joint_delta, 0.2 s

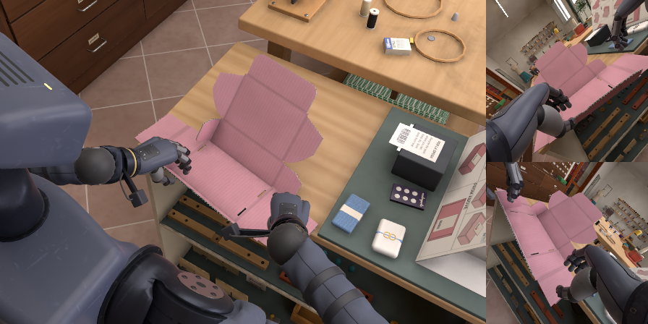R joints 39 71 -66 137 22 -50 57, 429 -189 885, 19 9 -98, 89 40 21, 41, tips 15 19 125, 21 78 126, 4 72 125, -12 74 121, -28 75 109. L joints 23 36 -58 139 -4 -80 52, 415 59 895, 31 -10 -95, -90 30 -32, 22, tips 15 -30 123, 21 -67 125, 4 -69 125, -13 -70 122, -27 -72 110. Torso joints 687. Base. Camera -100 -395 1800, 54 30 -78, 52 -86 3

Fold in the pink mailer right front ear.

R361476507531216413730484t500509500i500487500m500493500r500489500l500492500 L486498492467479540507508t499506501i500497501m500499501r500500500l500500500 B500500500
